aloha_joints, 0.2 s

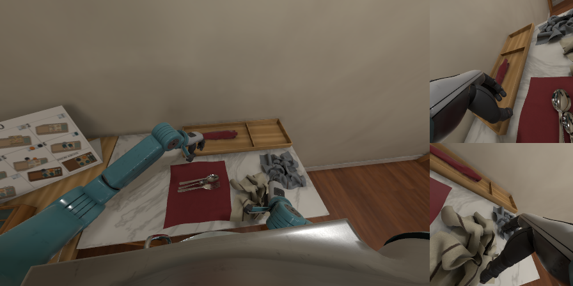R joints -20 34 -38 135 -31 -89 80, 253 -239 913, 7 -4 -100, 84 -54 8, 96, tips 15 -11 123, 21 104 124, 4 105 125. L joints 39 19 -54 95 31 -67 15, 473 23 962, 0 0 -100, -77 64 0, 28, tips 15 -25 124, 21 -68 125, 4 -68 125. Torso joints 444. Base. Camera 104 -10 1493, 60 -8 -79, -13 -99 0
[0.688, 0.323, -0.943, 1.657, 0.543, -1.161, 0.265, 0.29, 0.015, -0.025, 0.124, 0.021, -0.068, 0.125, 0.004, -0.068, 0.125, -0.349, 0.596, -0.655, 2.365, -0.541, -1.561, 1.395, 1.00, 0.015, -0.011, 0.123, 0.021, 0.104, 0.124, 0.004, 0.105, 0.125, 0.444, 0.000, 0.000, 0.000]

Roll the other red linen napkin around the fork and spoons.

[0.673, 0.332, -0.936, 1.671, 0.518, -1.167, 0.296, 0.30, 0.015, -0.025, 0.124, 0.021, -0.068, 0.125, 0.004, -0.069, 0.125, -0.316, 0.582, -0.662, 2.353, -0.518, -1.562, 1.359, 1.00, 0.015, -0.010, 0.124, 0.021, 0.103, 0.125, 0.004, 0.104, 0.125, 0.444, 0.000, 0.000, 0.000]
